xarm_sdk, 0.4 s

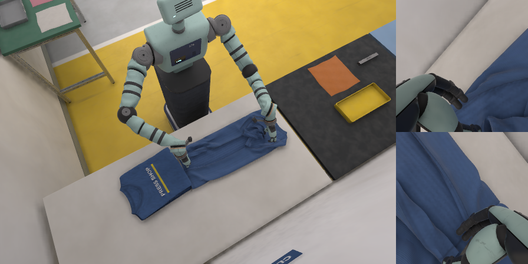R 556 -264 872, -40 0 -92, 92 0 -40, 36, tips 13 15 105, 18 63 105, 3 64 105. L 677 219 887, -3 0 -100, -100 0 3, 36, tips 13 -15 105, 18 -64 105, 3 -64 105. Base. Camera 867 -313 2051, -33 15 -93, 47 88 -3
right.set_servo_cartesian([556.3, -264.5, 871.7, -156.6, 0.2, 90.0])
right.set_gripper_position(382)
right.move_thumb(12.9, 14.9, 104.7)
right.move_index(17.5, 63.3, 105.0)
right.move_middle(3.3, 64.1, 105.3)
left.set_servo_cartesian([677.4, 218.8, 886.8, 178.3, 0.0, -89.9])
left.set_gripper_position(385)
left.move_thumb(12.8, -14.7, 104.5)
left.move_index(18.3, -64.0, 105.0)
left.move_middle(3.2, -63.5, 105.2)
base.move(0.0, 0.0, 0.0)

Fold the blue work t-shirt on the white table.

right.set_servo_cartesian([557.4, -266.9, 921.6, -162.6, 0.1, 90.0])
right.set_gripper_position(379)
right.move_thumb(12.8, 15.0, 104.7)
right.move_index(17.5, 63.1, 105.0)
right.move_middle(3.6, 64.6, 104.5)
left.set_servo_cartesian([667.6, 220.1, 935.5, 178.6, 0.4, -92.9])
left.set_gripper_position(384)
left.move_thumb(12.8, -14.8, 104.5)
left.move_middle(3.3, -64.1, 104.7)
base.move(0.1, 0.0, 0.0)
